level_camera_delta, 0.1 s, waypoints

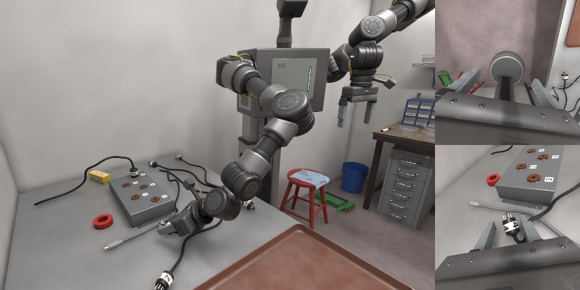R -159 447 583, -79 52 32, 38 1 92, 52. L 469 194 785, 0 100 0, -94 0 -34, 110. Base. Camera 1283, -1 32 95, 100 2 0

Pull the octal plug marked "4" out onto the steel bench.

R503468501493503493500 L500500500 B500500500
